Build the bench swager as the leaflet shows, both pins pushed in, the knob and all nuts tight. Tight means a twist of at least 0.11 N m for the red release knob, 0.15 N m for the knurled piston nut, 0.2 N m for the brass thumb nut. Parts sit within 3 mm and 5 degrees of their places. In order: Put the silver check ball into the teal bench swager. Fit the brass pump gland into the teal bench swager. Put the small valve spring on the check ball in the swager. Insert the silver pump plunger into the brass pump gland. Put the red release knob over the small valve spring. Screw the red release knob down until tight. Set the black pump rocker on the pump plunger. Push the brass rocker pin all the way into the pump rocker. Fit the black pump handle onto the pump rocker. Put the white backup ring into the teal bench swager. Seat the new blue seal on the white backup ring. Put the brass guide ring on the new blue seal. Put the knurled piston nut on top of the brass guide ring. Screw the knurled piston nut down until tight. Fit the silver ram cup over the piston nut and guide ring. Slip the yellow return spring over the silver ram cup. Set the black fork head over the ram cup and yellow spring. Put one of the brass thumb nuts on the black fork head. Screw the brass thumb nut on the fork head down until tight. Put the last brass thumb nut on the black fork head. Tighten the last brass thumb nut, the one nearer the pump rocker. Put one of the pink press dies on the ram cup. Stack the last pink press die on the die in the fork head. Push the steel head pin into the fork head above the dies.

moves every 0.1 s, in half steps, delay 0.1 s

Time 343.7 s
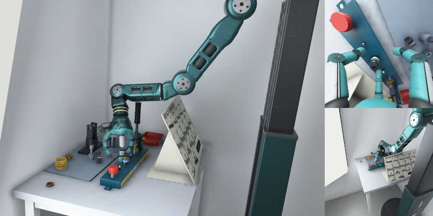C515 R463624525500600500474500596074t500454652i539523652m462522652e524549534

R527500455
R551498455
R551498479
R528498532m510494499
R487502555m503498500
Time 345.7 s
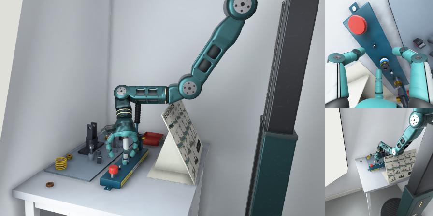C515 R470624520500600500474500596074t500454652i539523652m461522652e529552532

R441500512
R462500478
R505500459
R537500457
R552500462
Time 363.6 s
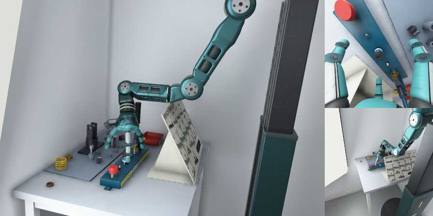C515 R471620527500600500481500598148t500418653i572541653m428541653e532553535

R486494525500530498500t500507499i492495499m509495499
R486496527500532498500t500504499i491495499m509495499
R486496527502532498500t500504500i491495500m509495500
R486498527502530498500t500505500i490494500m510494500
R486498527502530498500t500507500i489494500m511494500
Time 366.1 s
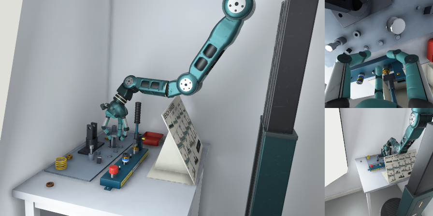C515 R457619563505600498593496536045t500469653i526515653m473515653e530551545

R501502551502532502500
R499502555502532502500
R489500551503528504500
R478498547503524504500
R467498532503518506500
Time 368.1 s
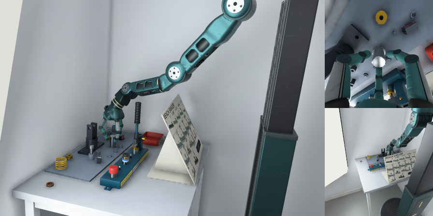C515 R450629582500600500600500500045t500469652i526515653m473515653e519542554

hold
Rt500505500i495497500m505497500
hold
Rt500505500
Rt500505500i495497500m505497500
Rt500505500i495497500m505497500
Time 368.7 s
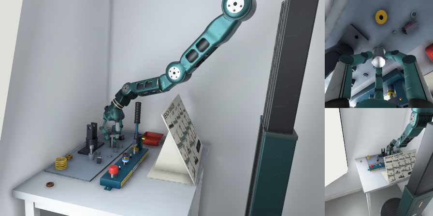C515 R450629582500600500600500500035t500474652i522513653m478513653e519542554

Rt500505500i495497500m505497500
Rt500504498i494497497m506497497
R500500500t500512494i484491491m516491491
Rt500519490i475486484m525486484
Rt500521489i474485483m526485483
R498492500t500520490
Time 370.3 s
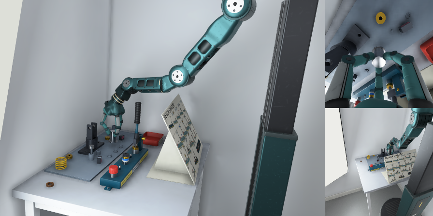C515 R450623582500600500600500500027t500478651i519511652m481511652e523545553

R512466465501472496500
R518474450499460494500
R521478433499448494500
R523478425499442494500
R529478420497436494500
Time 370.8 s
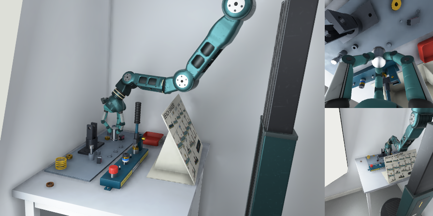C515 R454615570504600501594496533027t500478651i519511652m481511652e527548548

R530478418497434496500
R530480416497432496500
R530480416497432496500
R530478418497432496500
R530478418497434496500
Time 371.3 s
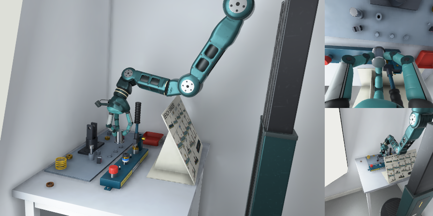C515 R461610549506600503559494580027t500478651i519511652m481511652e531552541

R529480422495436497500
R528482426496438499500
R525488435498446498500
R521496444498456498500
R516512463498470498500
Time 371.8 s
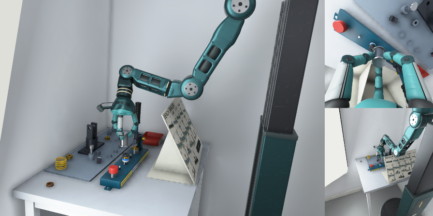C515 R468606530505600504510495599027t500478651i519511652m481511652e532553535

R510522478498482498500
R505518491
hold
R498500502500500500500
hold
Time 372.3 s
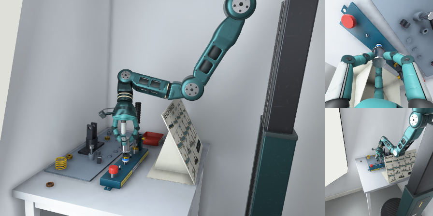C515 R470609526505600504498496600027t500478651i519511652m481511652e532553533

R500498500
hold
R500506500
R498516502502500498500
R498518502
R500514500
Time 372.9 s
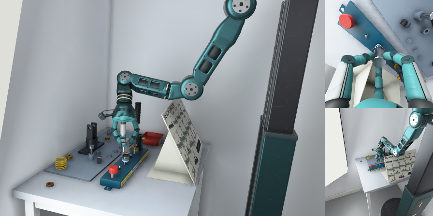C515 R470611526506600504498496600027t500478651i519511652m481511652e532553533

R502508500
R502504500
R502502502
R505502503
R507502503496500503500
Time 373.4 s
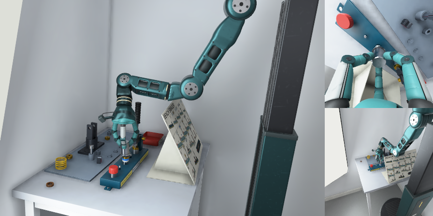C515 R470613526506600504498496600027t500479651i519511652m481511652e532553533

R507504503495500507500
R507504503494500509500t500519491i473486483m526486484
R503502504494500511500
R502500502
hold
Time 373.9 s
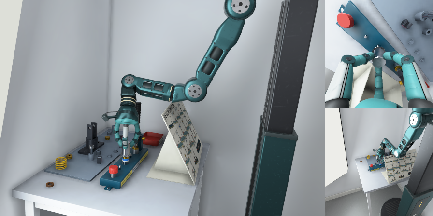C515 R471614527499600500498500600027t500478651i519511652m481511652e536554534

hold
Ri473486483m526486484
Ri473486483m526486484
R500502500i473486483m527486484
R500508500i473486483m527486484
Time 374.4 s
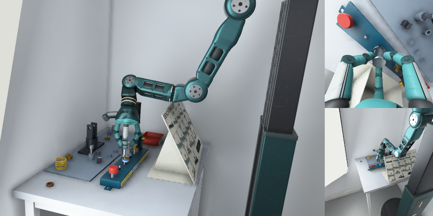C515 R471614527499600500498500600027t500478651i519511652m481511652e537555534

R500512500i473486483m527486484
R500512500i473486483m527486484
R502512500i473486483m526486484
R502516502i473486483m526486484
R502520502500500500500i473486483m526487484
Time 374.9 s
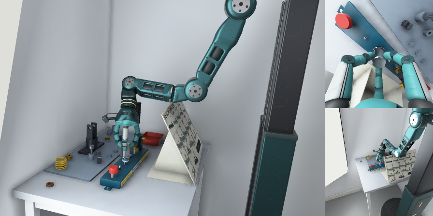C515 R471616527499600500498500600027t500479651i519511652m481511651e536554534

R500500500i473486483m526487485
R496486499i473486483m526487485
Ri473486483m526487485
Ri473486483m526487485
Ri473486483m526487485
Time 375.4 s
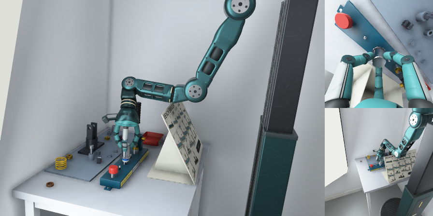C515 R471616527499600500498500600027t500478651i519511652m481511652e536555534

Ri473486483m526487484
R500498500i473486483m526487484
R502500502i473486483m526487484
R502502502i473486483m526487485
R500502502i473486483m526487485
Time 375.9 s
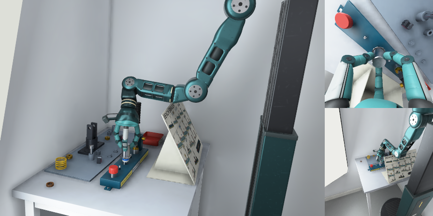C515 R471616527499600500498500600027t500478651i519511652m481511652e537555534

R498502502i473486483m526487485
Ri473486483m526487484
R498500498i473486483m526487484
R500498498i473486483m526487485
R502498498i473486483m526487485
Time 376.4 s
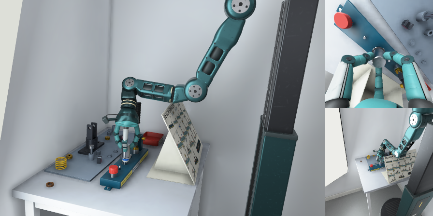C515 R471617527499600500498500600027t500478651i519511652m481511652e536555534

Ri473486483m526487485
R502500500i473486483m526487485
R502500502i473486483m526487485
R503498504i473486483m526487485
R501498504i473486483m526487485
R498498502i473486483m526487485
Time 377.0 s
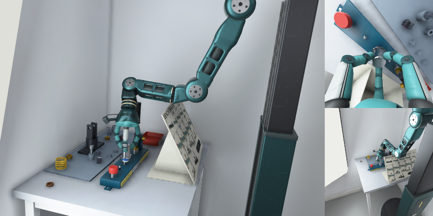C515 R471617527499600500498500600027t500478651i519511652m481511652e537555534

R498498500i473486483m527487484
Ri473486483m527487484
Ri473486483m527487485
Ri473486483m526487485
R500500498i473486483m527487485
Ri473486483m527487484
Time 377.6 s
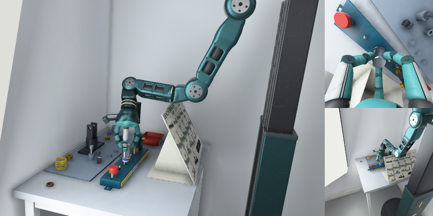C515 R471617527499600500498500600027t500478651i519511652m481511652e537555534

Ri473486483m527487484
R500502500i473486483m527487484
R500508500i473486483m527487484
R500512500i473486483m527487484
R500512500i473487483m527487484
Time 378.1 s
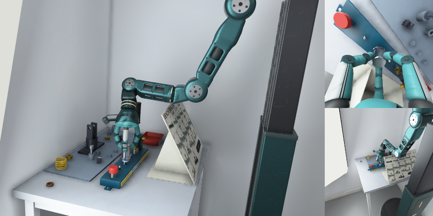C515 R471618527499600500498500600027t500479651i519511652m481511652e537555534

R500510500i473487482m527487484
R500510500i473487482m527487484
R500510500i473487483m527487484
R500510500i473487483m527487484
R500510500i473487483m527487484
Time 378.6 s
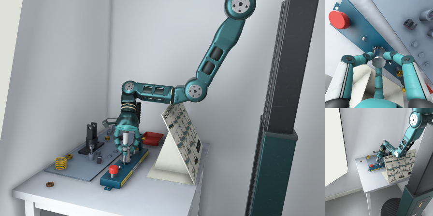C515 R471621527499600500498500600027t500478651i519511652m481511652e536555534

R500510500i473487483m527487484
R500510500i473487483m527487484
Ri473487483m527487484
Ri473487483m527487484
Ri473487483m527487484
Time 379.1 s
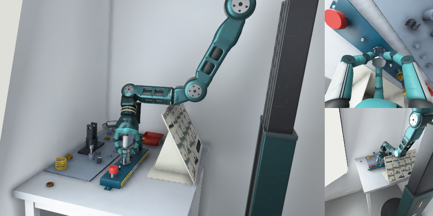C515 R471624527499600500498500600027t500478651i519511652m481511652e536554534

Ri473487483m527487484
Rt500512495i483492491m517492492
Rt500502499i497498499m503498499
Rt500499500i501500500m499500500
Rt500499500i501500500m499501500
Rt500498500i501501500m499501500
R500500502i501501499m498501499
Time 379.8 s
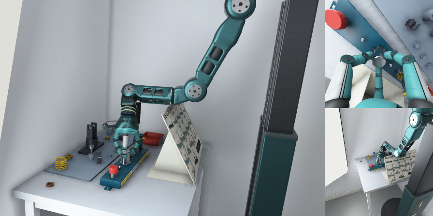C515 R471623527499600500498500600032t500476652i521512652m479512653e536554534

Rt500495500i505503500m496502500
Rt500495500
hold
hold
R500494498
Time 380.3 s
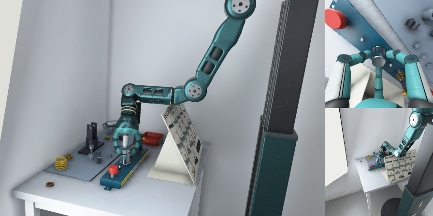C515 R471623527499600500498500600042t500470652i525515652m475514652e536554534

R500482498
R500470500
R500462500
R502464500
R502480500
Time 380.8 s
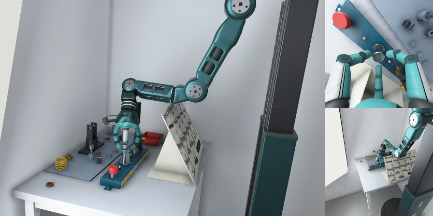C515 R471617527498600500498500600042t500470652i526515652m475515652e537555534

hold
hold
hold
B503500500
B513500500
R498500500 B529500500
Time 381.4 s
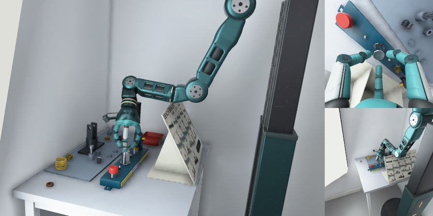C515 R471615527499600500498500600042t500470652i526515652m475515652e537555534

B544500500
B551500500
B550500500
B540500500
B523500500
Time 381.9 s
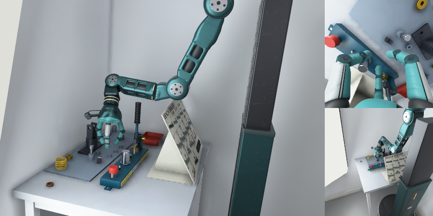C515 R450616532499600500498500600042t500470652i526515652m475515652e517555539

hold
hold
hold
hold
hold
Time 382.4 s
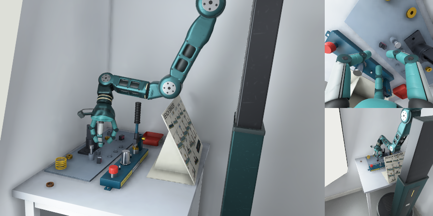C515 R447615533498600500498500600042t500470652i526515652m475515652e511555541

hold
hold
hold
hold
hold
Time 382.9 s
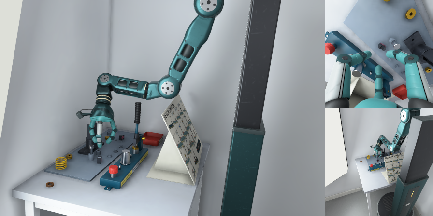C515 R445615534499600500498500600042t500470652i526515652m475515652e511555541

R479496494498500502500t500497500i503502500m497502500
R455490488499500506500t500494500i505503500m495503500
R434484481500500510500m495503500
R423478475498500513500
R409472467499500516500
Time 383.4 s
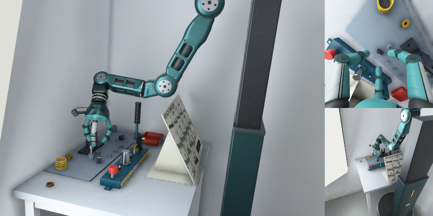C515 R438614531495600499498501600052t500465652i530517652m471517653e506553541

R400468465499500518500
R405468466499500518500
R416472472499502516500
R435478479500502514500
R454482484500502510500
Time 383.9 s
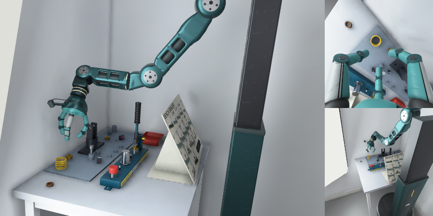C515 R414606523481598499498501600054t500464652i531518653m469518653e491544538

R476490490499500506500
hold
hold
hold
R500504500
R500516500e502518500
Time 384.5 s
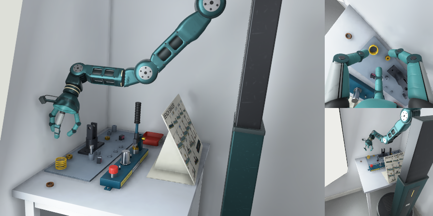C515 R407604521476597499499501600054t500464652i531518653m469518653e487541537

R500532500e502536500
R500546500e502548500
R500554500e500546500
R500554500e500544500
R500548500e500544500
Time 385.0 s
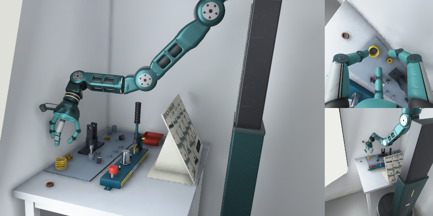C515 R408613521476597499499501600054t500464652i531518653m469518653e487549537

R500544500e500544500
R500538500e502546500
R500526500e502542500
Re502522500
hold
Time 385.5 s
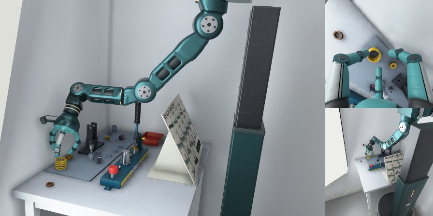C515 R408624521476597499499501600054t500464652i531518653m469518653e487561537

hold
hold
hold
R503512495
R505524491
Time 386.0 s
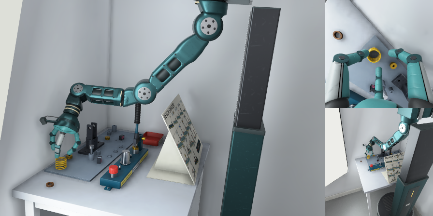C515 R408624521476597499499501600054t500464652i531518653m469518653e487561537

R506534489
R503534493
R502530498
R500522500
R500512500
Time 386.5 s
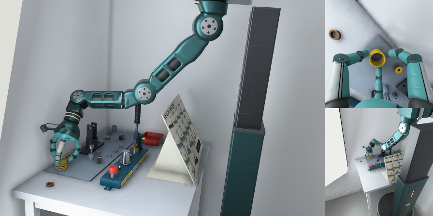C515 R408631519476597499499501600054t500464652i531518653m469518653e486561537

hold
hold
Rt500502501i498499500m503498500
Rt500504501i496497500m505497500
Rt500504500
Rt500506500i496497500m505497500
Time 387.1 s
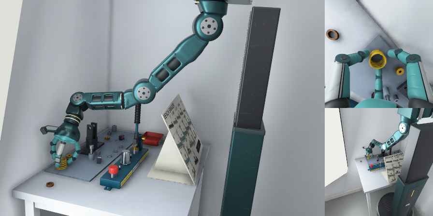C515 R408633519476597499499501600048t500467653i528516653m472516653e486561537

Rt500506500i496497500m505497500
Rt500502500i496497500m501500500
Rt500499499i496497500
Rt500499499i496497500
Rt500505499i497499499m505497498
Rt500510497i492496496m510494496
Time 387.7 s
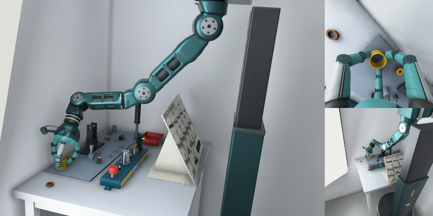C515 R408633519476597499499501600042t500469652i523513653m474515653e486561537

Rt500513496i488493494m515491494
Rm514492495
R500498500t500509497i491495496m512493496
R500490500t500511496i489494495m513493495
R500480500t500509497i492495497m511494496
